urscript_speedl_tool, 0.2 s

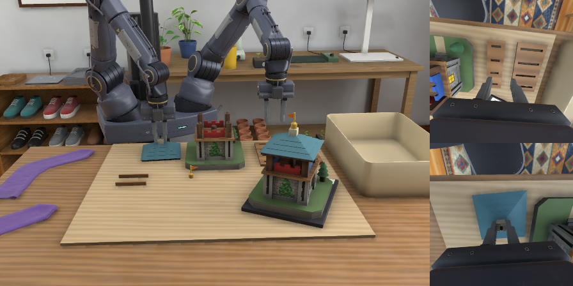R -195 524 1306, 0 100 0, 100 0 10, 20. L 188 448 1282, 0 100 0, 100 0 2, 40. Base. Camera 588, -1 38 92, 100 2 0

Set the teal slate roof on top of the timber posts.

speedl(in_tool([0.000, 0.000, -0.011, 0.00, 0.00, 0.00]), a=5) # right
rq_move(255) # right
speedl(in_tool([0.000, 0.000, 0.000, 0.00, 0.00, 0.00]), a=5) # left
rq_move(162) # left
set_base([0.000, 0.000, 0.00])
